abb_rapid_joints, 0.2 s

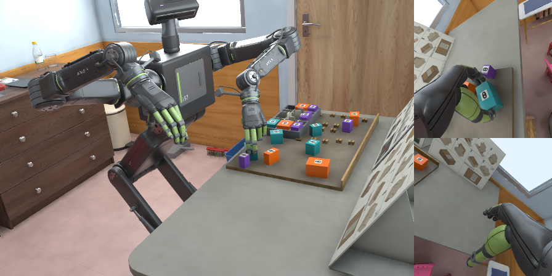R joints 34 106 -8 110 102 -75 18, 377 -442 251, 0 0 -100, 100 0 0, 96, tips 15 -12 123, 21 106 124, 4 106 125, -13 107 122, -28 104 102. L joints 103 19 -105 116 65 -51 58, 389 -73 56, 1 0 -100, -61 79 0, 68, tips 15 -6 124, 24 -88 125, 6 -88 125, -10 -40 66, -21 -39 60. Torso joints 340. Camera 1075 -1122 658, -58 70 -41, 79 60 -10
T_ROB_R: MoveAbsJ [34.4,106.2,-7.9,110.5,102.0,-74.7,18.1], vmax, fine, tool0;
T_ROB_R: g_MoveTo 96.0;
T_ROB_R: Set_thumb [14.9,-12.0,123.1];
T_ROB_R: Set_index [21.1,105.6,124.2];
T_ROB_R: Set_middle [3.9,106.3,125.3];
T_ROB_R: Set_ring [-12.5,106.7,121.6];
T_ROB_R: Set_little [-28.2,104.4,102.2];
T_ROB_L: MoveAbsJ [103.4,19.0,-104.9,116.4,64.7,-51.0,57.9], vmax, fine, tool0;
T_ROB_L: g_MoveTo 67.6;
T_ROB_L: Set_thumb [14.8,-5.5,124.1];
T_ROB_L: Set_index [23.6,-88.3,124.8];
T_ROB_L: Set_middle [6.3,-88.1,125.1];
T_ROB_L: Set_ring [-9.9,-40.1,65.9];
T_ROB_L: Set_little [-21.2,-38.9,59.6];
Set_torso [339.9];

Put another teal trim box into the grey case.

T_ROB_L: MoveAbsJ [103.0,19.0,-105.1,116.4,64.1,-50.9,58.1], vmax, fine, tool0;
T_ROB_L: g_MoveTo 46.3;
T_ROB_L: Set_thumb [14.7,-10.0,124.1];
T_ROB_L: Set_index [23.6,-82.3,124.8];
T_ROB_L: Set_middle [6.3,-84.1,125.6];
T_ROB_L: Set_ring [-10.0,-40.2,65.3];
T_ROB_L: Set_little [-21.0,-39.0,58.8];
